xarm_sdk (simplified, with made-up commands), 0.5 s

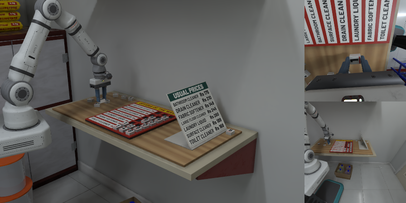R 499 107 958, 0 1 -100, -95 -31 0, 33. Base. Camera -110 -1522 1501, 47 82 -31, 86 -50 -1
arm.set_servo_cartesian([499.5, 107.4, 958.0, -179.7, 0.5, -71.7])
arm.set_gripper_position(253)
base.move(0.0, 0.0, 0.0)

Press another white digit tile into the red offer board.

arm.set_servo_cartesian([551.8, -5.2, 957.2, -179.7, 0.1, -72.6])
arm.set_gripper_position(184)
base.move(-0.1, 0.0, 0.0)
